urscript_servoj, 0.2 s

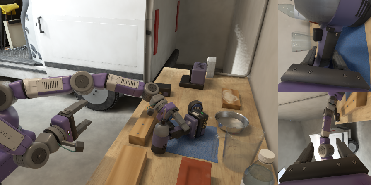R joints -19 41 -3 119 -71 -67 -74, 423 164 196, 14 99 4, 3 4 -100, 74. L joints 32 70 19 30 26 47 10, 746 363 53, 75 -43 -49, -45 21 -87, 53. Torso joints 195. Camera 807 -392 607, -28 85 -45, 95 32 1
servoj([-0.3378, 0.7119, -0.0566, 2.0725, -1.2462, -1.1650, -1.2842]) # right
rq_move(55) # right
servoj([0.5536, 1.2220, 0.3395, 0.5161, 0.4493, 0.8124, 0.1681]) # left
rq_move(110) # left
set_torso([0.195])

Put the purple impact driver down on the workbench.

servoj([-0.3377, 0.7108, -0.0566, 2.0747, -1.2459, -1.1657, -1.2858]) # right
servoj([0.5549, 1.2202, 0.3395, 0.5219, 0.4504, 0.8100, 0.1662]) # left
rq_move(69) # left
